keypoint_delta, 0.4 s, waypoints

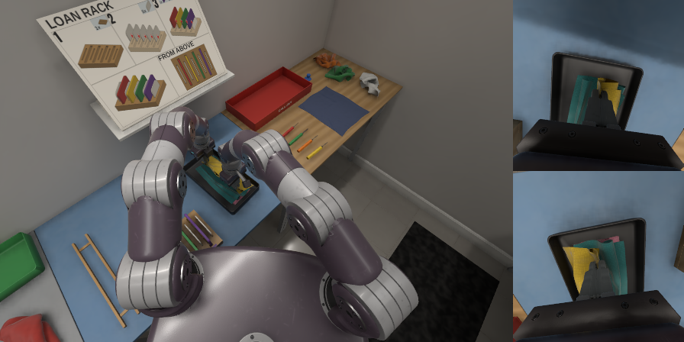R -86 811 453, 0 100 1, -66 1 -75, 3. L -225 808 579, -9 99 8, 66 0 75, 3. Base. Head 5 57. Camera 1678, 0 84 54, 100 0 0

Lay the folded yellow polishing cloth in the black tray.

R488513486497499496502499503 L486511488501502492507502499 B500500500 E501500
